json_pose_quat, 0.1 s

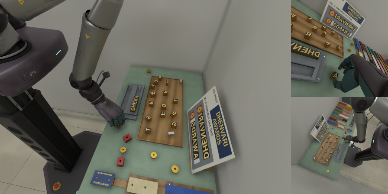R 344 46 46, 1 0 -100, 96 -27 1, 21, tips 15 22 125, 15 72 125, 6 43 74, -10 40 66, -21 39 59. Base. Camera 546 -294 610, -14 67 -73, 98 22 1
{"arm": {"position": [0.344, 0.046, 0.046], "rotation": [0.000, 0.797, 0.604, 0.004], "gripper": 0.021, "thumb": [0.015, 0.022, 0.125], "index": [0.015, 0.072, 0.125], "middle": [0.006, 0.043, 0.074], "ring": [-0.010, 0.040, 0.066], "little": [-0.021, 0.039, 0.059]}, "base": [0.000, 0.000, 0.000]}

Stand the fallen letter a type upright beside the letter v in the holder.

{"arm": {"position": [0.344, 0.046, 0.045], "rotation": [0.001, 0.797, 0.604, 0.004], "thumb": [0.014, 0.021, 0.125], "ring": [-0.010, 0.040, 0.065]}}
